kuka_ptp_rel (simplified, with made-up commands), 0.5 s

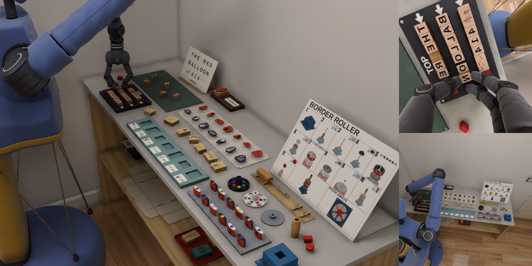R joints 125 -5 -112 121 -51 21 49, 454 195 44, -5 -4 -100, -97 24 4, 13, tips 0 -19 176, 15 20 178, -15 13 176. Torso joints 534. Base. Camera 147 -1937 1065, 27 81 -52, 95 -32 0

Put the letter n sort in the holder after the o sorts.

PTP_REL {A1 -0.45, A2 0.16, A3 -0.45, A4 0.31, A5 0.05, A6 -0.69, A7 -0.14}
GRIP(0.0)
SET_thumb({thumb_x 0.0, thumb_y -2.1, thumb_z 1.6})
SET_index({index_x 0.0, index_y 4.4, index_z 2.5})
